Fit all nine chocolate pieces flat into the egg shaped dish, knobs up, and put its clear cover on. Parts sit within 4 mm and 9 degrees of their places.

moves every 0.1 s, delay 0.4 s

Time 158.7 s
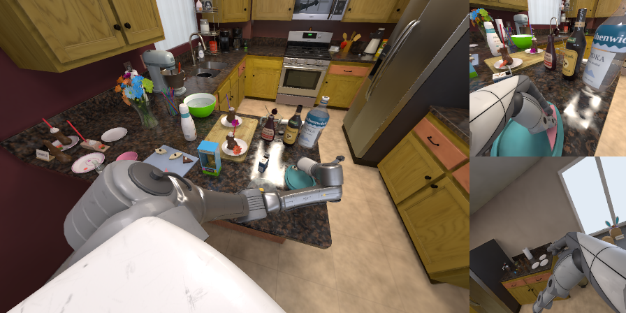C545 R639508234547542578588487454104t509490633i525612635m507613635r489613631e619528135 L596657385540583539569500428001t516465635i518442636m507452574r489456566e512624315 E543545

L497499500
L497499501500499500500
hold
hold
hold
hold
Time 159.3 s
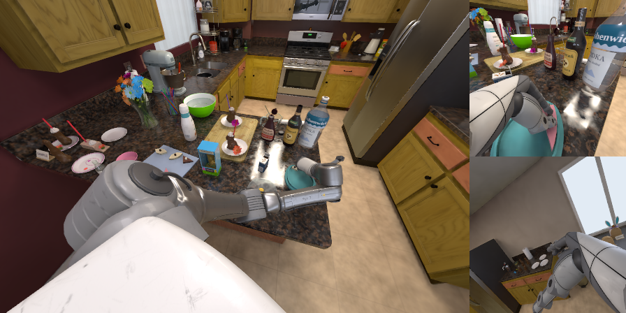C545 R639508234547542578588487454104t509490633i525612635m507613635r489613631e619529135 L596657385541583539569500428001t516465635i518442636m507452574r489456566e512624315 E543545

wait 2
L497501500501502499500
L496503500502503498500
L497506501501502498500
L498506501
L498508500
L499508500
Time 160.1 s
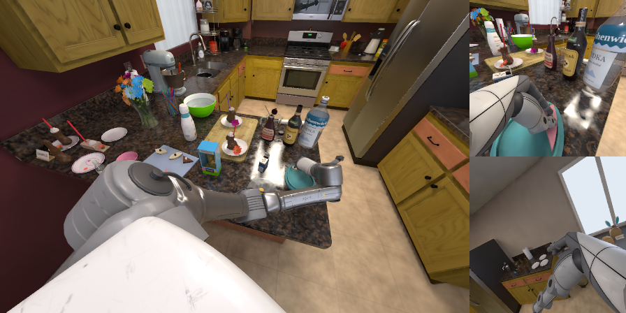C545 R639508234547542578588487454104t509490633i525612635m507613635r489613631e619529135 L595657386541583539569500428001t516465635i518442636m507452574r489456566e511625315 E543545

L499507500
L498505500
L498504501
L499503502500499500500
L500501502500497500500
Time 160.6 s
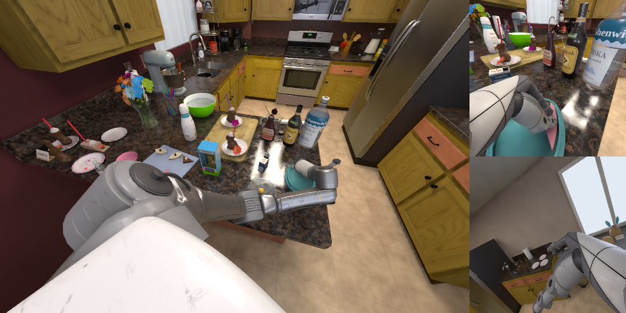C545 R639508234547542578588487454104t509490633i525612635m507613635r489613631e620529135 L595661386543582539568500426001t516465635i518442636m507452574r489456566e510626315 E543545

L500500502500496500500
L500499501
hold
hold
hold
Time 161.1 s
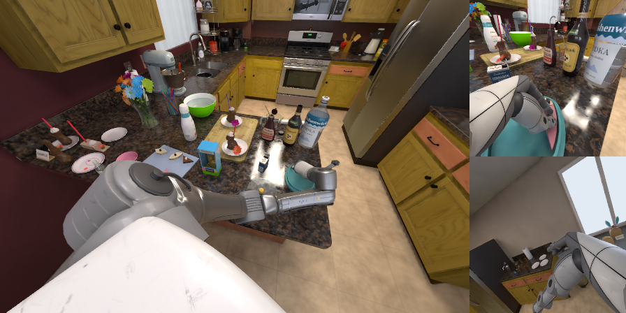C545 R639508234547542578588487454104t509490633i525612635m507613635r489613631e620529135 L595664387542582540569500428001t516465635i518442636m507452574r489456566e511625315 E543545

Lt501496499i500501500
L499498500t500499500i500499500
L499497500t500501500
hold
L498497500t500501500i500498501
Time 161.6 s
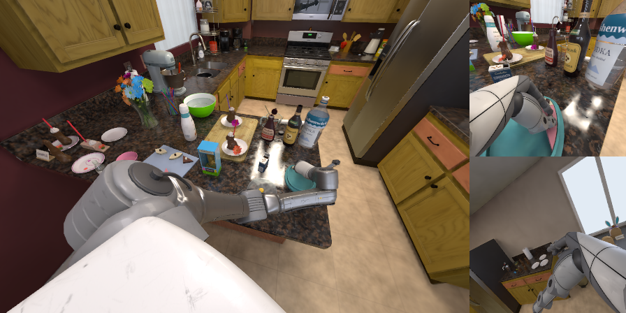C545 R639508234547542578588487454104t509490633i525612635m507613635r489613631e619529135 L596664387541582541571500429001t516465635i518442636m507452574r489456566e512624314 E543545

L498496500i499496501
L497493500t500503499i499492500
L496489500t499506499i498489499m500501503r500501503
L491484500t499504499m500501505r500501504
L485479500t500501500m500501504r500501504
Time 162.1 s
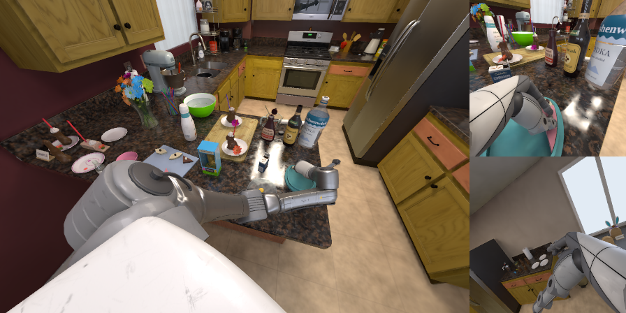C545 R639508234547542578588487454104t509490633i525612635m507613635r489613631e619529135 L596663387541582541571500429004t515468635i518443636m507452574r489456566e512624315 E543545

L472473500t500498500i500498500m500500502
L461470501500501500500t500497500m500500502r500500502e470514506
L452471502500504500500t501497500e460517508
L448473502500507500500e454517507
L446475502500511500500e448516507
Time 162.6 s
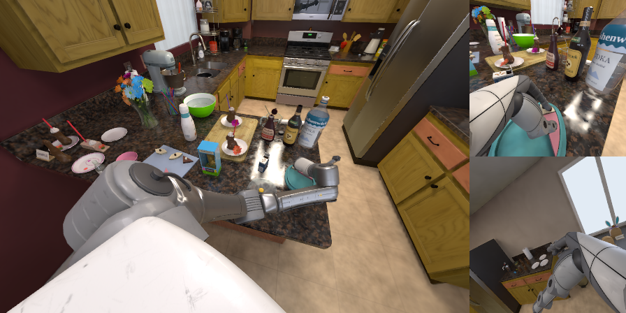C545 R639508234547542578588487454104t509490633i525612635m507613635r489613631e619529135 L592657387541582541571500429014t515472634i516431636m507453578r489457570e509626315 E543545

L445477502500515500500t500499500i500501500e443512508
L445478503500516500500e441509508
L445478503500516500500e441504508
L445478503500516501500e441500509
L445478502500516501500e440496508
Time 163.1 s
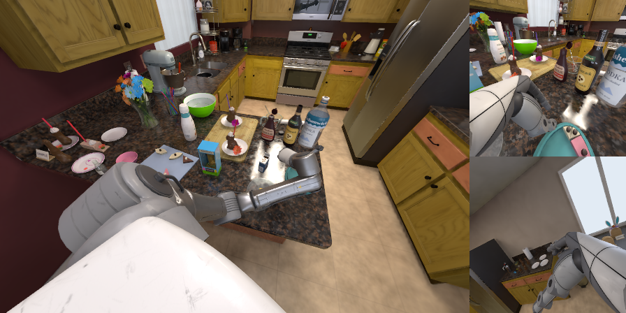C545 R639507234547542578588487454104t509490633i525612635m507613635r489613631e620529135 L570642388545581536563499423011t515469634i516430636m507453580r489457571e488635318 E543545

L445478502500516500500e439492507
L445477503500517500500
L446478503500517500500
L446479502500516500500
L445480502500516500500
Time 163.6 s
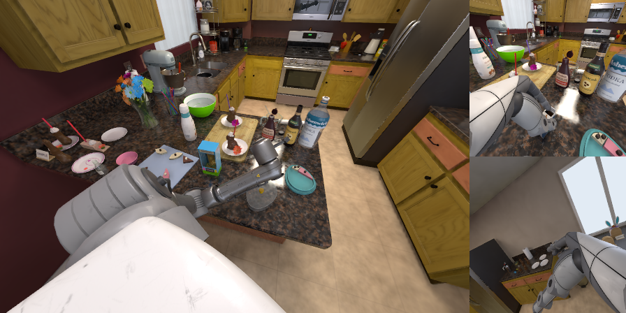C545 R639508234546542578588487454104t509490633i525612635m507613635r489613631e620529135 L542631388553582522538500408010t515468634i517431636m507453580r489457571e456637322 E543545

L444481502500516501500
L444483502499516501500
L444485502499516500500
L444487502500516500500
L444489502500516500500
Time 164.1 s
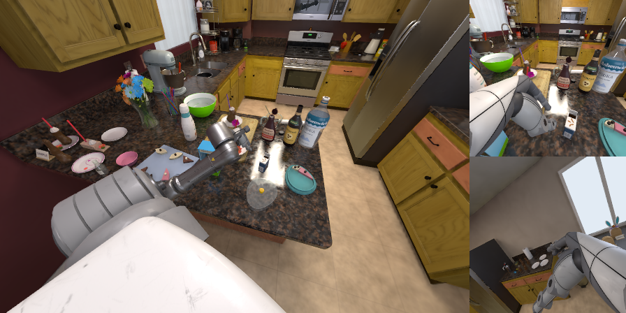C545 R639507234546542578588487454104t509490633i525612635m507613635r489613631e620529135 L515620389557582505509500400010t515468634i517431636m507453580r489457571e424628322 E543545

L444492502500516500500
L443495502499516500500
L444499502499516500500
L444502502500517500500e482479488
L445507502500517500500e489487492
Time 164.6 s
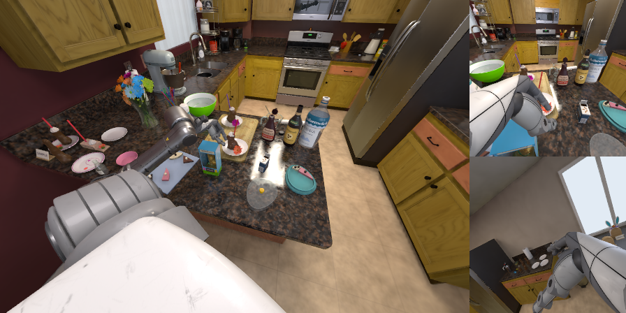C545 R640507234547542578588487454104t509490633i525612635m507613635r489613631e621529135 L486613390556582489480500402010t515468634i517431636m507453580r489457571e394609314 E543545

L445512502500517500500e493491497
L447519502500516501500e497494501
L450523502500516501500
L453529501500517501500
L456534501500517501500
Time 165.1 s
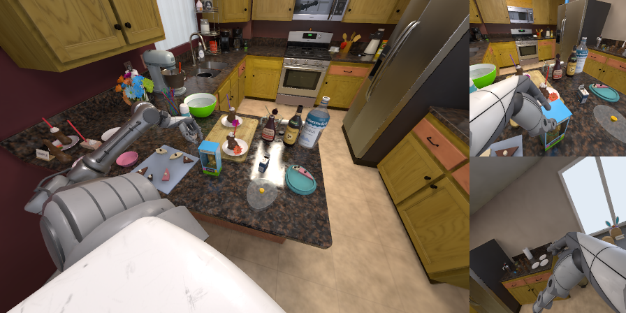C545 R640508234547542578588487454104t509490633i525612635m507613635r489613631e621529135 L457613391550582473452500412010t515468634i517431636m507453580r489457571e381597307 E543545

L458537502500517501500
L460538502500517501500
L460539501500517502500
L462540500500517502500
L465539499501517502500
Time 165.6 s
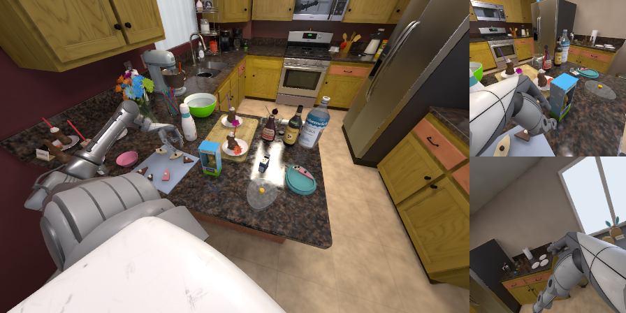C545 R640508234547542578588487454104t509490633i525612635m507613635r489613631e621529135 L430626392541582460429501429010t515468634i517431636m507453580r489457571e382595310 E543545

L471537498501517502500
L480530497500515502500
L488523496500513502500
L494516496500510502500
L498510496500506502500
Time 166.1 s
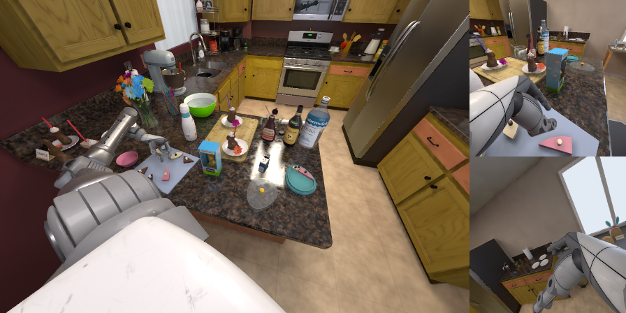C545 R640507234547542578588487454104t509490633i525612635m507613635r489613631e621529135 L410647392527582450412501453010t515468634i517431636m507453580r489457571e390594325 E543545

L500504497
hold
hold
hold
hold
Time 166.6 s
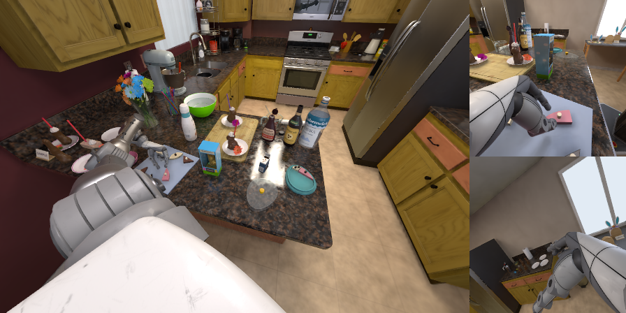C545 R640508234547542578588487454104t509490633i525612635m507613635r489613631e621529135 L403659390517582446404501471010t515468634i517431636m507453580r489457571e400593337 E543545

hold
L501499498
L502499497
hold
hold
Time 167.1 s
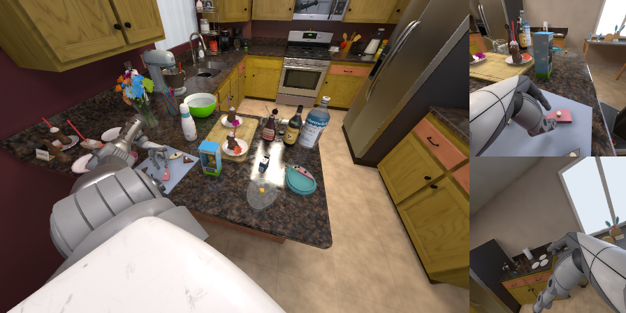C545 R640507234547542578588487454104t509490633i525612635m507613635r489613631e621529135 L403659390516583446404500472010t515468634i517431636m507453580r489457571e401594337 E543545

hold
hold
hold
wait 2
L504500493e490501489
L509502487e482502479
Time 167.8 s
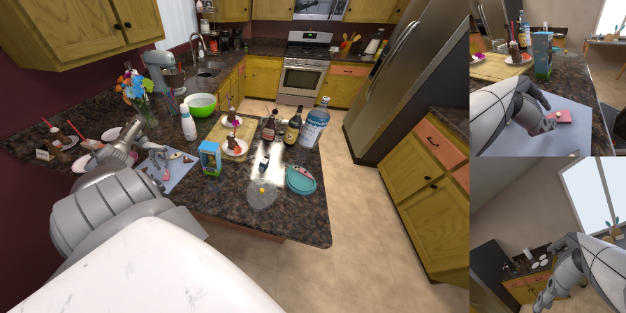C545 R640507234547542578588487454104t509490633i525612635m507613635r489613631e621529135 L404659390516583446404500472010t515468634i517431636m507453580r489457571e400594336 E543545

L510507484e484505479
L508511486
L505512491
L502510496
L501505500
hold
